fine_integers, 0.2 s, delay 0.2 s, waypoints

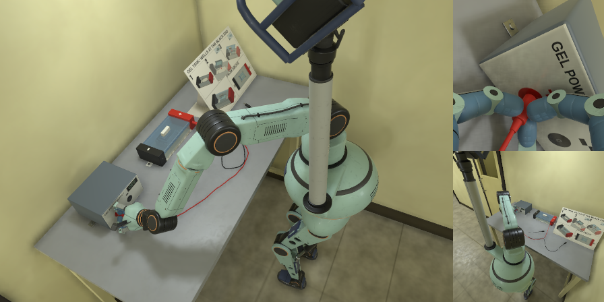R 553 487 41, 89 -1 -45, 23 -86 45, 8, tips 0 -14 132, 6 4 129, -13 6 132. Base. Camera -190 845 1078, 38 -56 -74, -88 -47 -9
55267,48734,4129,23804,6412,14560,754,0,-1399,13176,623,389,12911,-1270,583,13172,0,0,0

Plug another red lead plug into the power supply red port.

56608,48776,4129,23784,6386,14569,0,0,201,12068,-685,-411,11578,813,-525,11359,18,-21,-5
